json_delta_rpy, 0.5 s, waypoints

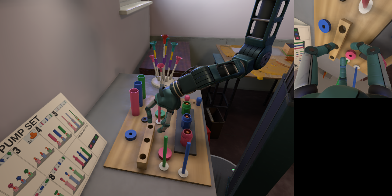R 311 271 107, 21 26 -94, -95 -18 -27, 47, tips 0 -32 153, 28 16 153, -28 16 153. Base. Camera 99 685 549, 44 -70 -56, -85 -52 -2

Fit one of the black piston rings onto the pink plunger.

{"arm": {"position": {"x": 0.5, "y": -0.2, "z": -0.3}, "rotation": {"roll": 0.2, "pitch": -0.3, "yaw": 0.0}, "grip": 0.55, "thumb": {"thumb_x": 0.0, "thumb_y": -24.0, "thumb_z": 4.0}, "index": {"index_x": 21.1, "index_y": 12.0, "index_z": 4.0}, "middle": {"middle_x": -21.0, "middle_y": 12.0, "middle_z": 4.0}}, "base": {"forward": -0.1, "left": 0.0, "turn_left": 0.0}}
